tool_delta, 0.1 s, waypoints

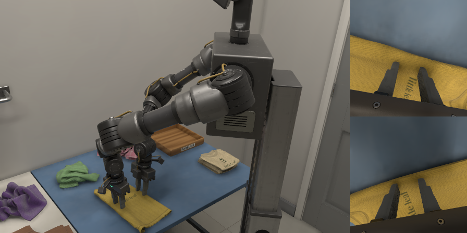R -113 924 1233, -7 99 -7, 71 0 -71, 34. L -196 923 1140, 7 100 7, -75 1 66, 34. Base. Camera 1755, 2 41 91, 100 -4 0

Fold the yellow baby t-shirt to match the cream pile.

R501501503500500499500 L500500504500500501500 B500500500
